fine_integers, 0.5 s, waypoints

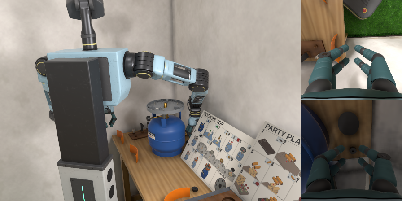R 437 -416 772, -7 -1 -100, 42 -91 -2, 32, tips 19 -24 131, 19 24 131, -19 24 131, -19 -24 131. L 383 116 848, 0 0 -100, -57 82 0, 12, tips 18 14 131, 19 -14 131, -19 -14 131, -19 14 131. Base. Camera -959 -549 1466, 91 26 -31, 26 -97 -5
43703,-41612,77150,-30620,-6822,1187,3210,1873,-2419,13116,1857,2411,13112,-1857,2405,13105,-1857,-2402,13094,38343,11611,84785,9291,-29964,-23,1197,1807,1383,13133,1857,-1434,13143,-1857,-1393,13058,-1857,1408,13074,0,0,0

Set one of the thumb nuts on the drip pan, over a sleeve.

43750,-41681,76056,-30641,-6824,1130,3236,1874,-2455,13105,1857,2377,13100,-1857,2456,13092,-1857,-2452,13080,38336,11614,84786,9292,-29965,-26,1159,1809,1380,13136,1857,-1426,13148,-1857,-1400,13053,-1857,1415,13069,0,3,2
